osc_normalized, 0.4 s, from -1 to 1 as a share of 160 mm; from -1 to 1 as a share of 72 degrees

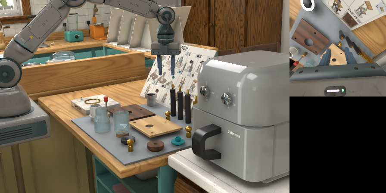R 641 -198 1091, -1 0 -100, 73 -69 0, 40. Base. Camera -154 -1482 1422, 46 85 -27, 87 -48 -5

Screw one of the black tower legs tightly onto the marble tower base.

[0.150, 0.023, -0.143, -0.003, -0.002, 0.034, 0.28, 0.000, 0.000, 0.000]
